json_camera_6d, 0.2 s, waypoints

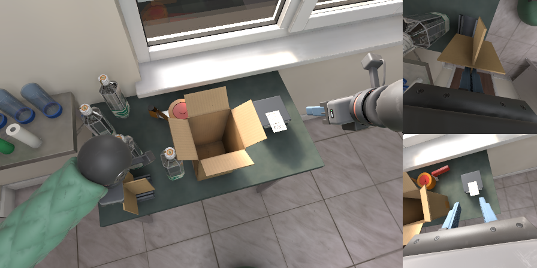R 294 -63 556, -15 -9 98, 97 -23 13, 44. L -225 137 574, -28 44 85, 25 89 -38, 2. Base. Camera 805, 3 -40 -91
{"right": {"position": [0.294, -0.063, 0.556], "rotation": [-0.211, -0.970, -0.124, 0.965, -0.227, 0.129], "gripper": 0.044}, "left": {"position": [-0.225, 0.137, 0.574], "rotation": [0.927, -0.108, 0.360, 0.252, 0.890, -0.381], "gripper": 0.002}, "base": [0.000, 0.000, 0.000]}

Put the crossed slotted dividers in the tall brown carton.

{"right": {"position": [0.294, -0.063, 0.556], "rotation": [-0.211, -0.970, -0.124, 0.965, -0.227, 0.130], "gripper": 0.044}, "left": {"position": [-0.216, 0.112, 0.528], "rotation": [0.929, -0.114, 0.353, 0.252, 0.893, -0.373], "gripper": 0.000}, "base": [0.000, 0.000, 0.000]}
